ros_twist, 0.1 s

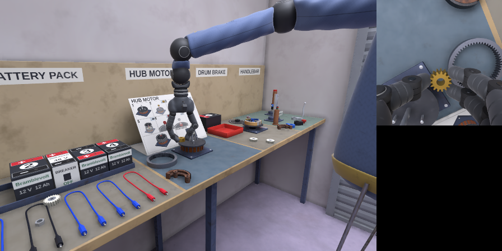R 731 290 114, 1 1 -100, 18 98 1, 23, tips 0 -24 176, 15 22 178, -15 21 178. Base. Camera -86 535 386, 92 -31 -25, -33 -95 -2

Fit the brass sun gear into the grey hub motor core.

twist: {linear: {x: 0.147, y: -0.136, z: 0.089}, angular: {x: 0.00, y: 0.00, z: -0.67}}
gripper: {position: 0.008}
thumb: {thumb_x: 0.000, thumb_y: 0.000, thumb_z: 0.000}
index: {index_x: 0.000, index_y: 0.000, index_z: 0.000}
middle: {middle_x: 0.000, middle_y: 0.000, middle_z: 0.000}
cmd_vel: {linear: {x: 0.000, y: 0.000}, angular: {z: 0.00}}
